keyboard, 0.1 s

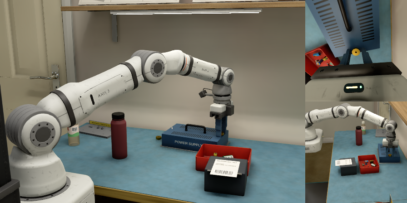R 261 477 1399, 0 100 0, 58 0 81, 34. Base. Camera 546, 0 24 97, 100 2 0

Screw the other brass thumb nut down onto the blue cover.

> a1 r1
